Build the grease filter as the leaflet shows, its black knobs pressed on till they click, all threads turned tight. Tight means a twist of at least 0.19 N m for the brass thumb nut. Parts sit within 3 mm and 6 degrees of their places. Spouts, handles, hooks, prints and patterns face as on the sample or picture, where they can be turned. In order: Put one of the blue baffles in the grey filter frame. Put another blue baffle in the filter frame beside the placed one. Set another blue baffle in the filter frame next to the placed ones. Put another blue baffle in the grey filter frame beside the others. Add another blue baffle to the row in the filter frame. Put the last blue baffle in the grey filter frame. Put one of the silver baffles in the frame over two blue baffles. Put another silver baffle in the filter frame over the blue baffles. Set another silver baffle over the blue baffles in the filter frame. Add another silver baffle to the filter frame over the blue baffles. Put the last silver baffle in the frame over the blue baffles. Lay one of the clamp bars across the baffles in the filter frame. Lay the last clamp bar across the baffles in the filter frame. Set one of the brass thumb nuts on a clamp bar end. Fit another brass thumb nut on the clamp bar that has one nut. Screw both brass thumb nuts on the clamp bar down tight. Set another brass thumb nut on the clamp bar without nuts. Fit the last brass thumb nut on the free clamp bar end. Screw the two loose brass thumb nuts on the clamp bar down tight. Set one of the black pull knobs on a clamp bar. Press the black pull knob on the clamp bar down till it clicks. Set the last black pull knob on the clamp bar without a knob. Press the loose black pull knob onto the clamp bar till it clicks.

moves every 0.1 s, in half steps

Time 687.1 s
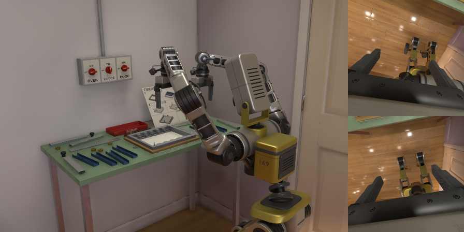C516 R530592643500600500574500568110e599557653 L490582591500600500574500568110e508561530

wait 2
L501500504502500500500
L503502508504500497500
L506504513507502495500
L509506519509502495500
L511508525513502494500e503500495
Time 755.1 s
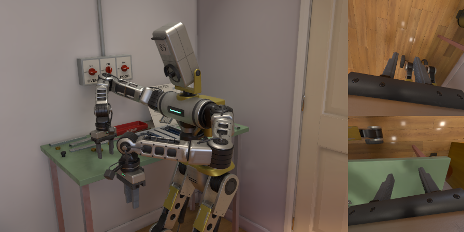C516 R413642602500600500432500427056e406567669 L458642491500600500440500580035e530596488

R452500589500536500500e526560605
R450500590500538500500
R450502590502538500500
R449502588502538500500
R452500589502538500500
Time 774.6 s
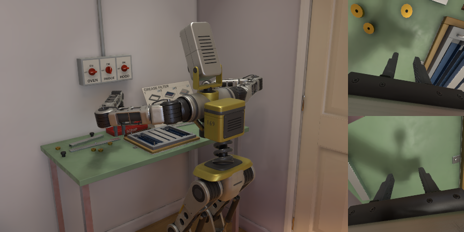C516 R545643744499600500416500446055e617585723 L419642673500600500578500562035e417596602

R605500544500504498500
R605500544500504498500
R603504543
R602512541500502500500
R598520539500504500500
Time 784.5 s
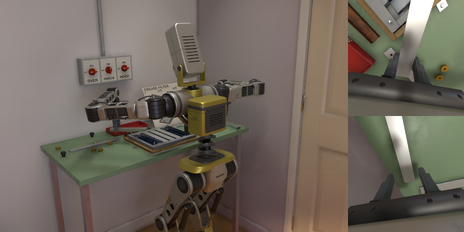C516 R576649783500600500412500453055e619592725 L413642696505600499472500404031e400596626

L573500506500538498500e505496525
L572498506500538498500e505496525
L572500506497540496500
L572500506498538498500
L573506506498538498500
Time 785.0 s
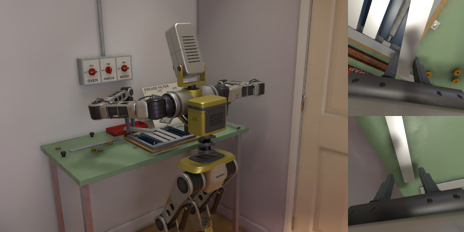C516 R576649783500600500412500453055e619592725 L433642698505600496440500420031e402596633

L573512506499538496500
L567518505499536496500
L555522505498530498500
L539518503498520500500
hold
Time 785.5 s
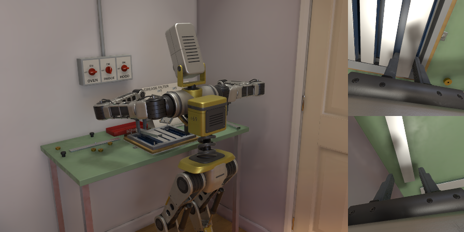C516 R576650783500600500412500453055e619592725 L447647699505600493421499438031e406599642

L504502499500502498500
hold
hold
R500522500 L498508502
R498542498502500500500 L498516502
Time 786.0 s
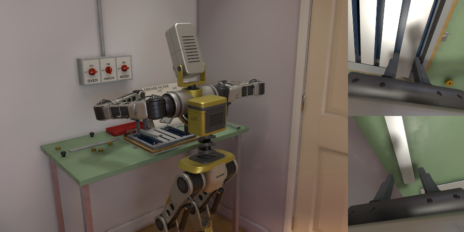C516 R576652783500600500412500453055e619592726 L447648700506600493421500438031e406599643

R498546500 L500522502
R498538500 L500522502
R500530500 L497518505502500502500
R500520500 L495512507
L497510505505500503500
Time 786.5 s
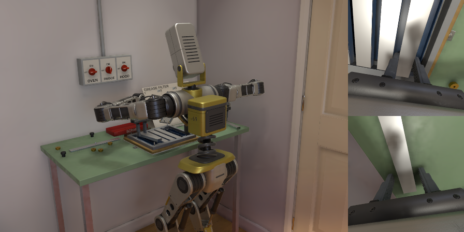C516 R576661783500600501412500453055e618591726 L446653701505600494421500439031e406602642

R500502500 L498510500509500505500
L502512498509500507500
L502510498507500505500
L502506500
L500502500502498500500
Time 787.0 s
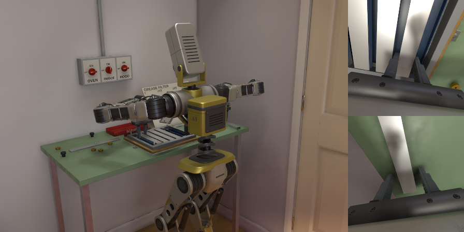C516 R576661783500600501412500453055e618591726 L446655700501600500421500439031e406603641

hold
hold
R500500500500500500460 L502500500500498500510
R500500500500500500460 L502500500500498500504
R500500500500500500460
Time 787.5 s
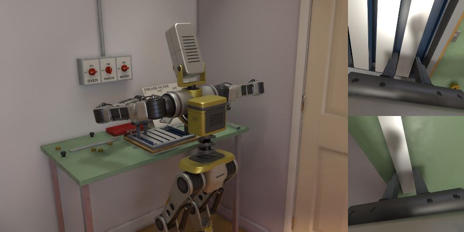C516 R576661783500600501412500453031e618591726 L446655700501600500421501438035e405603641

R500500500500500500490
R500496500500500500490 L500496500
R500470500500500500490 L498480500
R498440498 L496458501500498502500
R480420489 L485442496500490502500
R458420475498498500500 L473438494500482500521
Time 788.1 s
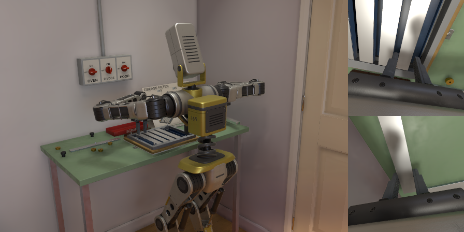C516 R574650782500600501412500453030e619591725 L445648700500600500423500436035e405599641

R434444460498496498500 L457458492500472498500
R414474449496494499500 L448484491500466500500e488484471
R403494442496494499500 L444498491500462500500
R401500443496494499500 L444500489500462500500
R403500442 L444502489500462500500
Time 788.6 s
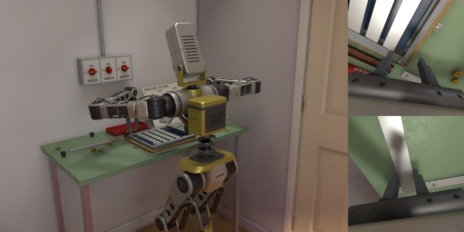C516 R555643771501600499414500450030e613589733 L434642698500600501443501418056e402596633

R403500442498496498500 L444502489498464500500
R403500442498494498500e442482550 L444500489498464500500e496500484
R403500442496494501500 L444500489500462500500e495498475
R403498442496494501500 L444500489502462500500e495498475
R403500440496494499500 L446500489500462500500e495496476
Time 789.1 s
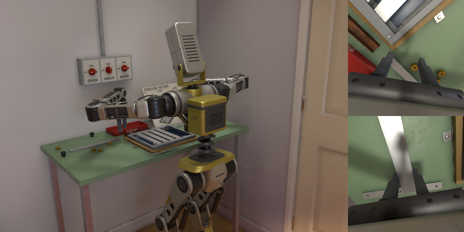C516 R527643754502600497416500445030e597585746 L417642695500600500478500402056e400596625

R403500442498494498500 L444500491500464500500
R403498442498496500500 L444500491500464502500
R403500442498496500500 L446500489500462502500
R404500444498494498500 L446500489500462500500
R404506444496494499500 L444500489500462500500
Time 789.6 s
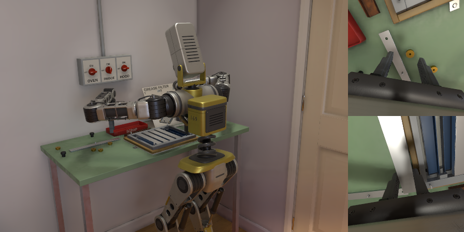C516 R504643740504600495419500442030e569582755 L404642692500600500509500400056e399595620

R408512444496494499500e392496507 L444500489500464500500
R421518452498496500500e405502499 L444502489500464500500
R439522464500496500500e429504496 L444504489500462500500
R467516480 L446506491500462500500
R489506493 L448508491500464502500
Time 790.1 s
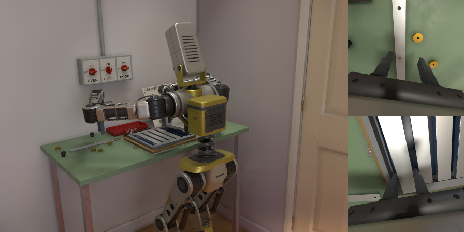C516 R483647727506600494421501438030e547583755 L388643689501600500546500411056e399595618

L455510492500470502500
L463510493500476500500
L479506497500486500500
L494502499
hold
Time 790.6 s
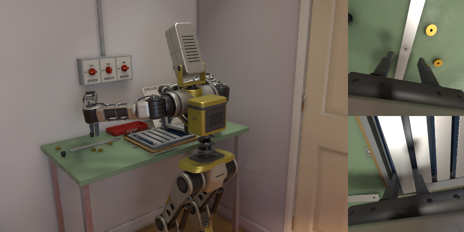C516 R483647727505600494421500438030e547583755 L380645688500600500561500421056e399596618

hold
R500508500 L500526500
R500518502498502500500 L498548500
R498524500 L498552500
R498522502 L500542500
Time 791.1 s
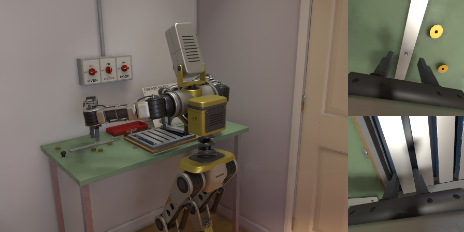C516 R483651727505600493421500439030e547585755 L380653688500600500561500421056e399599618

R497518505 L500536500
R495512507502500502500 L500536498e500506502
R497510505505500503500 L500528500
R500510500507500505500 L500518500
R502512498509500507500 L500510500
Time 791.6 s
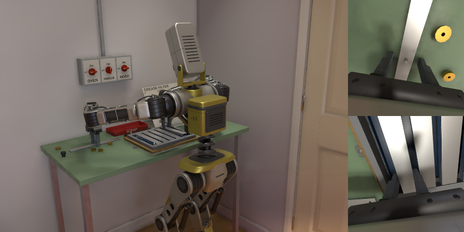C516 R482654728503600496421500439030e547586756 L380660688500600500561500421056e399601618

R502510498507500505500
R502506498505500503500
hold
hold
hold
R500500500500500500510 L500500500500500500460
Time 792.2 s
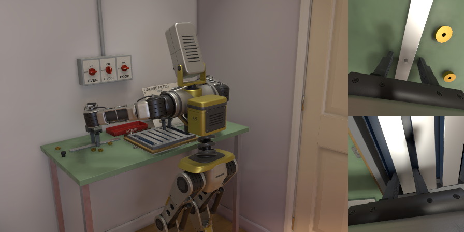C516 R482656728499600500421500439030e548586756 L380661688500600500561500420056e400601618

R500500500500500500504 L500500500500500500460
L500500500500500500460
L500500500500500500490
R500488500 L500482500500500500490
R500468500 L500454500500500500490
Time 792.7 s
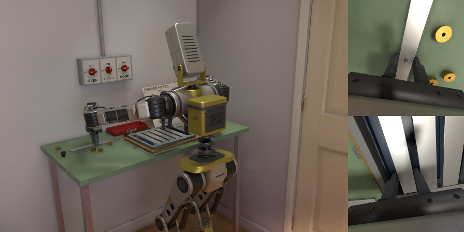C516 R482656728499600500421500439034e548586756 L380661688500600500561500420031e399601618

R507448507500494500500 L512424500
R517438518500486500500 L532408498
R527448533500476500521 L562422496
R534472542500468500500 L590452494
R539492547500464498500 L608480491
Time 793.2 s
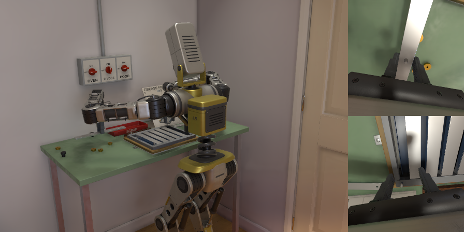C516 R487643734499600500432499427055e556581756 L392642687499600500561501421031e399595615

R541498551500462498500 L616492490e499496496
R541500551500462500500 L616496490
R539500549500462500500 L616496492
R539500549500462500500 L616494492
R539500549500462500500e548500494 L616496492
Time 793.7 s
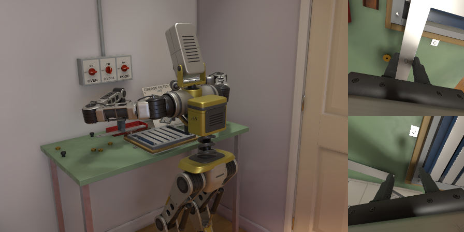C516 R498642747500600499461499408055e569583755 L422640685499600500561501421031e399595617

R541500551502462500500e545498492 L616496492
R541500551502462500500e539498491 L618496492
R541502549500462500500 L616494492500498498500
R541500549500462500500 L616494492
R541500549500462500500 L614494493
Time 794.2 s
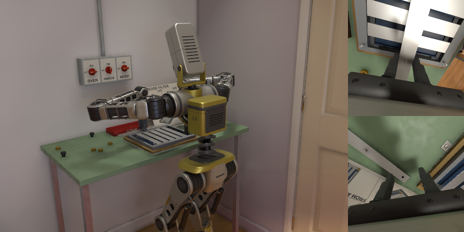C516 R507643759500600500491500400055e580583753 L450639683500600500562500421031e402596633

R539500549500462500500 L614494491
R539500549500460500500 L614494491
R541502549500460500500 L616494492e558486599
R541504549500462500500 L606496494e560464589
R539508549502464500500 L590498494e558462573
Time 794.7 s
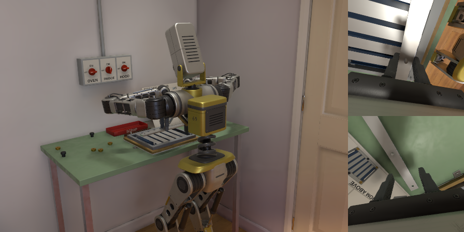C516 R519643774500600499529499404055e587585751 L483638681500600500561500421031e415593658

R536510546502466500500 L560498496
R531512538500470500500 L528498498
R520508526500478500500
R508504511
hold
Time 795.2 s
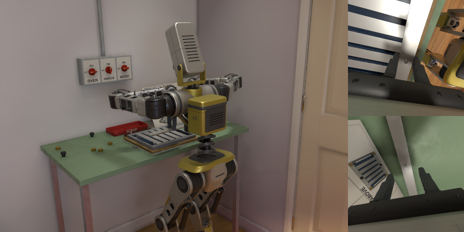C516 R526645782500600500550500413055e590586749 L491638680500600500562500421031e421591665

R500500500
hold
R500512500 L501508496
R498536498 L507520489
R498550498 L510528486
R498546498 L509526489
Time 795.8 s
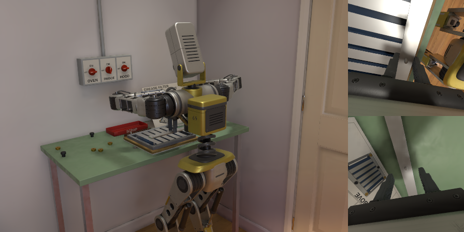C516 R525650782500600500550500413055e589587750 L492641679500600500562500421031e421593665

R500538500 L507524491
R500536500 L503524495
R500532500 L500524500
R500524500 L500520500
R500514500 L500516500
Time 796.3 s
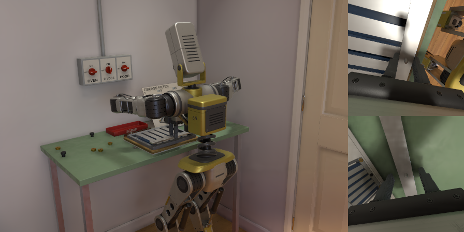C516 R525660782500600500550500413055e588590750 L493648677500600500562500421031e422597665

L500512500
L500512500
L500512500
L500510500
hold
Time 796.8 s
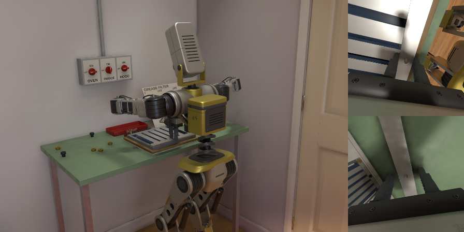C516 R525661782500600500550500413055e588590750 L493652677500600500562500421031e422599665

hold
R500500500500500500460 L500500500500500500511
R500500500500500500460
R500500500500500500460
R500500500500500500469
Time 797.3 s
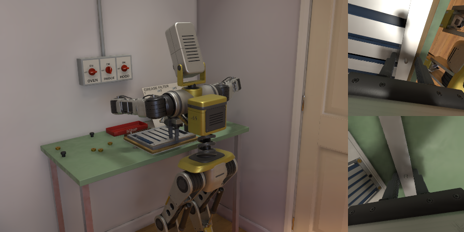C516 R525661782500600500550500413030e588590750 L493652677500600500562500421042e422599665

R500496500 L500496500
R500472500 L500478500
R498444498 L494460499500498500500
R486420490 L466454499502490498500
R472416475500498500500 L431460499502480498510
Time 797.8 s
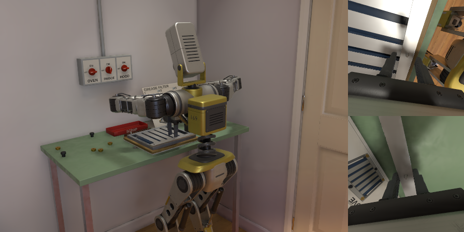C516 R525651781500600500550500413030e589588750 L490645677501600501564500423042e419595663

R449436454500496500500 L405478499503472495500
R431464439500496500500e458482516 L391492499505468495500
R422484432500494500500e450480517 L387500497505466495500
R420490430500494500500 L387500497506466497500
R422494430500496500500 L387500499506466497500
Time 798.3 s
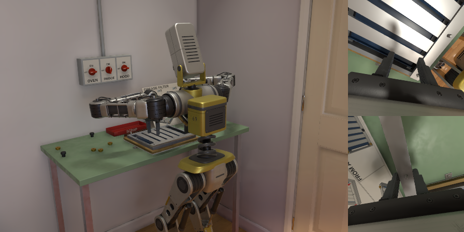C516 R507641766500600500553500415030e579583753 L462642677504600506583500444052e401594632

R420492430500496500500 L385500501506466497500
R420494428500494500500 L385502499506466497500
R420494428 L385500499506468499500
R420494430498496502500 L385500499506468499500
R420494430498496502500 L385500499508466499500e507490430
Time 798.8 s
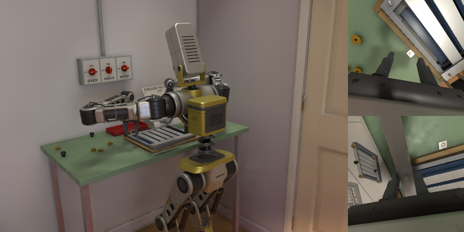C516 R486640747500600500556500417030e558581756 L432642677504599512596500472052e399594605

R422494430500494500500 L385498499508466499500
R422492430500494500500 L385498499508466499500
R422494430500494500500 L385500499506466501500
R422496434e409490472 L385500499506466501500
R433496440500496502500 L385500499506466501500
